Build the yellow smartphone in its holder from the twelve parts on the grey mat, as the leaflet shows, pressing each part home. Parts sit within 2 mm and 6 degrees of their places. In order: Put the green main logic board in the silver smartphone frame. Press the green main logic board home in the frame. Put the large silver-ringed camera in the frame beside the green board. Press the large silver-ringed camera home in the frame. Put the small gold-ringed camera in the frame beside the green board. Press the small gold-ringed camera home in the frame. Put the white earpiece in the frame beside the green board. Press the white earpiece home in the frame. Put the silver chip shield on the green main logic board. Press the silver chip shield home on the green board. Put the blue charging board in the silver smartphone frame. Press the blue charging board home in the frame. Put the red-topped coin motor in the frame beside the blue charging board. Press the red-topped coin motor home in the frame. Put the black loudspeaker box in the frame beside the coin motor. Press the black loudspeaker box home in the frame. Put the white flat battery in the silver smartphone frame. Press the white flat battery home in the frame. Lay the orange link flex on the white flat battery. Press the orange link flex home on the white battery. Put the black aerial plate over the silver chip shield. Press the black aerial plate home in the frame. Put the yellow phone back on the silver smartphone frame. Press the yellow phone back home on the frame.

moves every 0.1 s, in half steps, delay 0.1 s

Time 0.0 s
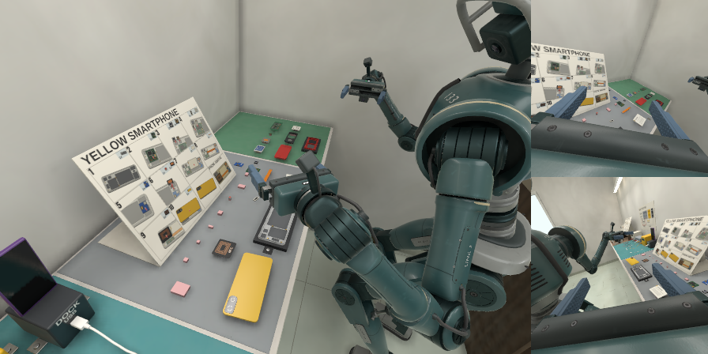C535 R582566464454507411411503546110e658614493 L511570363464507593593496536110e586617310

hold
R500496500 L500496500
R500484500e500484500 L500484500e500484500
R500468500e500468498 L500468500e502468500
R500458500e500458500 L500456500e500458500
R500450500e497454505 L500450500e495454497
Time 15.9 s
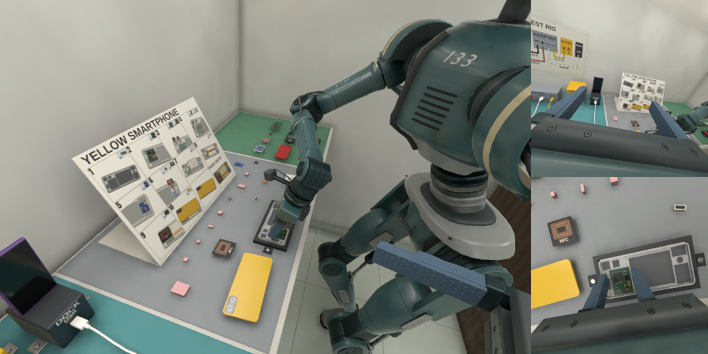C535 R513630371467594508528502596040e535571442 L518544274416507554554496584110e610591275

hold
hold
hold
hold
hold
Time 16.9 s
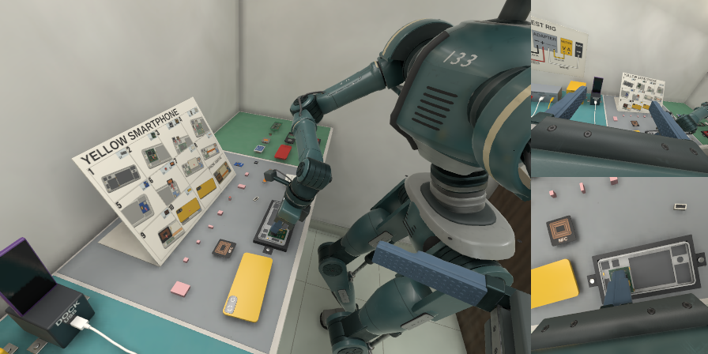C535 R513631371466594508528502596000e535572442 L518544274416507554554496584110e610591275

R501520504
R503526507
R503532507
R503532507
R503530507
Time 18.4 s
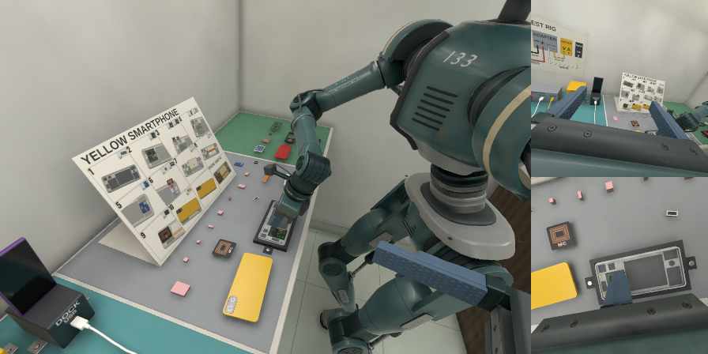C535 R512626377466594508527502596000e535570449 L518544273416507554554496584110e610591275

R480482598
R481488600500498500500e522468594
R481492600500496500500e528464592
R481494600500496500500
R481496600500496500500
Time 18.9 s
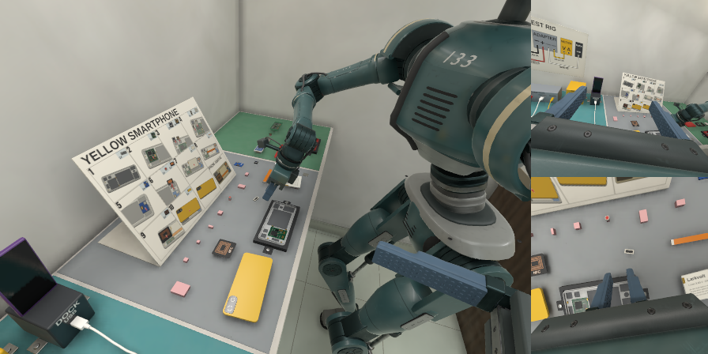C535 R507623405466594506524502597034e542561475 L518544274416507554554496584110e610591275

R481498602
R481500602500496500500
R481502600
R481504600502496500500e548464553
R481506600502496500500
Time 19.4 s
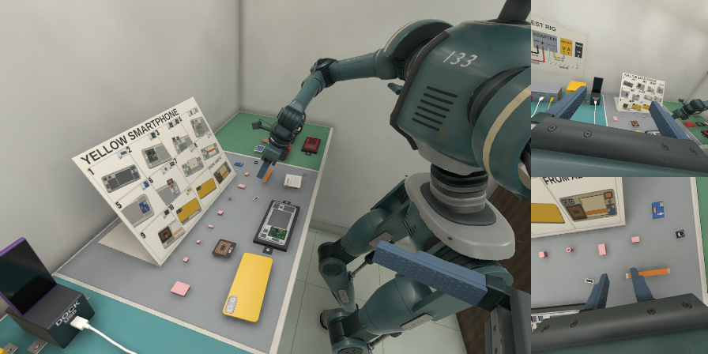C535 R502623433465594505520502598038e557552493 L518544274416507554554496584110e610591275

R480508600
R482510598500498500500
R483512594500496500500
R483510582
R488506561
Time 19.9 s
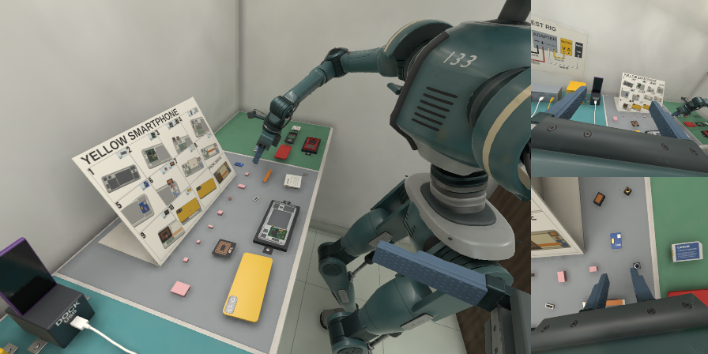C535 R496626459465594505517502598038e569546502 L518544274416507554554496584110e610591275

R492504539
R496502520
hold
hold
R502502498500498500500
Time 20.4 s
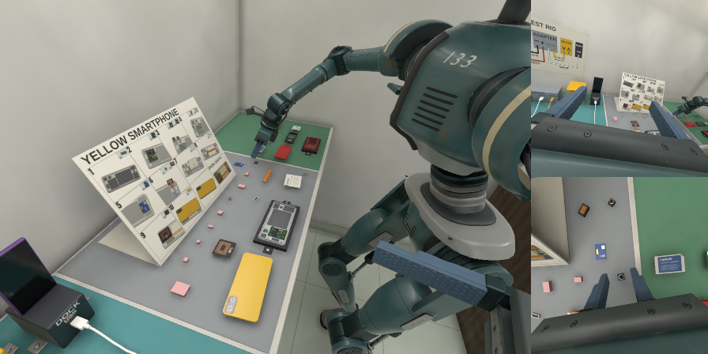C535 R495626464465594505517502598038e571545503 L518544274416507554554496584110e610591275

hold
R500500500
R498502500500500500487
R498514500
R500526500502500500500e489506494
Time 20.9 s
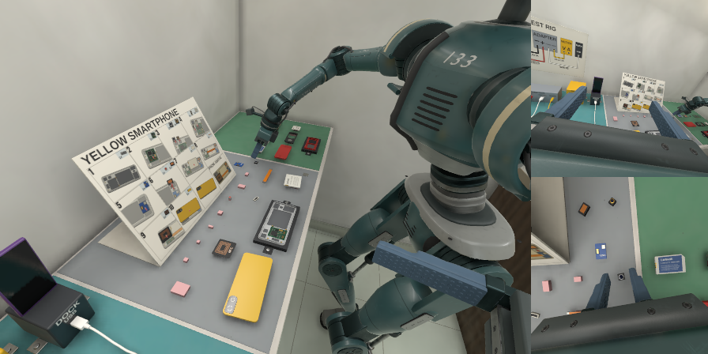C535 R495628464465594504516502599025e570546502 L518544274416507554554496584110e610591275

R500530498
R498524498
R500520500
R500512500
hold
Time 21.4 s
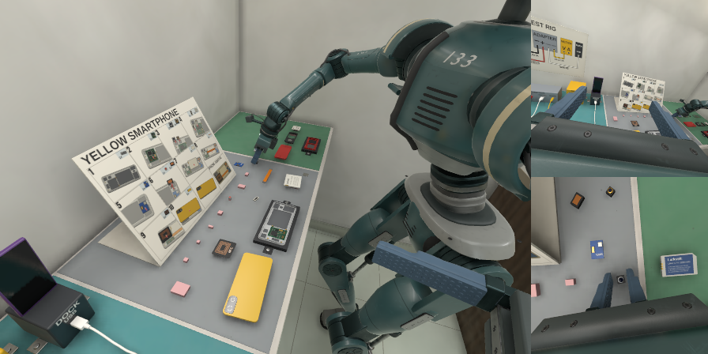C535 R495634464465593505516501599025e568548501 L518544274416507554554496584110e610591275

R500502500
R500502502500502500486
hold
hold
hold
